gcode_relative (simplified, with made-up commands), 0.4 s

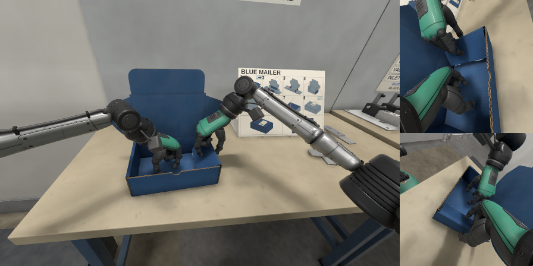R 598 -122 60, 1 -7 -100, -2 100 -7, 21, tips 15 22 124, 15 73 126, 6 43 74, -10 40 66, -21 39 60. L 581 11 20, -5 8 -100, -54 83 9, 26, tips 15 -18 124, 15 -75 125, 6 -43 74, -10 -40 66, -21 -39 60. Base. Camera 221 -15 377, 83 -16 -53, -16 -99 5

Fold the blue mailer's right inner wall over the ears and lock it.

T1 G91 G1 X0.8 Y2.3 Z-22.9 A-11.4 B-0.2 C0.1 S15.3
T1 M100 (thumb) 0.2 2.4 1.0
T1 M100 (index) 0.1 2.1 0.4
T2 G91 G1 X0.0 Y0.0 Z0.0 A0.0 B0.0 C0.0 S35.3
